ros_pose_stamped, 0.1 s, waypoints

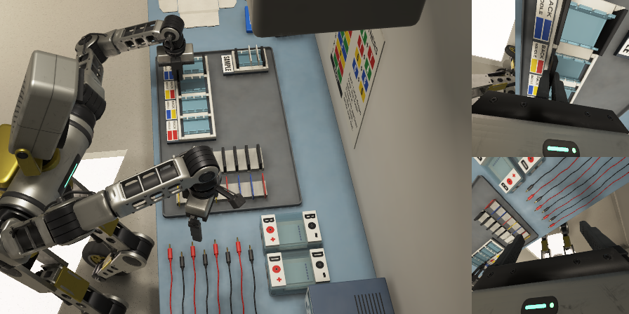R 490 -44 332, 0 0 -100, 0 -100 0, 110. L 195 535 90, 0 0 -100, 92 39 0, 7. Base. Camera 748 -671 1559, -16 54 -83, 96 29 0
right_pose: {position: {x: 0.4897, y: -0.0444, z: 0.3323}, orientation: {x: -1.000, y: 0.000, z: 0.000, w: 0.000}}
right_gripper: {position: 0.1100}
left_pose: {position: {x: 0.1955, y: 0.5354, z: 0.0895}, orientation: {x: 0.554, y: 0.833, z: -0.001, w: 0.002}}
left_gripper: {position: 0.0068}
base: {forward: 0.0000, left: 0.0000, turn_left: 0.000}

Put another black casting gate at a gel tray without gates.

left_pose: {position: {x: 0.1934, y: 0.5388, z: 0.0860}, orientation: {x: 0.556, y: 0.831, z: 0.000, w: 0.000}}
left_gripper: {position: 0.0041}
base: {forward: -0.0001, left: 0.0000, turn_left: 0.000}
